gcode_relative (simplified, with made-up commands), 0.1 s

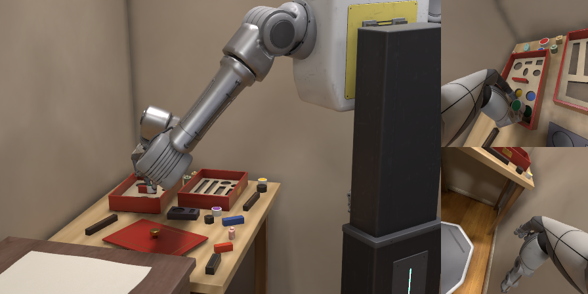R 224 -245 766, -12 -6 -99, 93 35 -13, 104, tips 9 -10 133, 25 112 135, 7 113 135, -11 113 131. L 519 367 885, -13 -1 -99, -99 -7 13, 14, tips 15 -29 134, 17 -70 135, 7 -49 68, -12 -46 60. Base. Camera -1106 1040 1519, 83 -47 -29, -50 -87 -2

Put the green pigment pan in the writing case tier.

T2 G91 G1 X-0.3 Y-0.1 Z-3.0 A0.0 B0.0 C0.0 S0.0
